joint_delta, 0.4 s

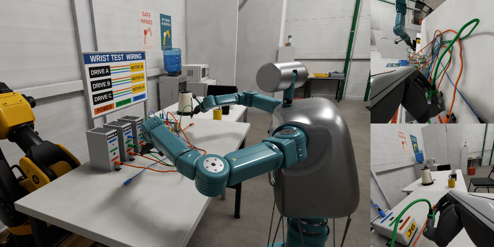R joints 112 44 -93 96 35 -96 156, 711 -333 123, 76 0 -65, 0 -100 0, 4, tips 18 33 106, 18 59 108, 6 45 63. L joints 94 53 -61 85 100 -59 -79, 685 263 113, 65 0 -76, 0 100 0, 4, tips 19 -33 107, 18 -59 108, 6 -45 62. Torso joints 144. Base. Camera 149 1039 530, 39 -87 -30, -92 -40 -2

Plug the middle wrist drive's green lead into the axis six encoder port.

R498503501499496505500496t500507496i502491495m500500499 L500498500498498501500496t500493496i503509494m500500499 B500500500
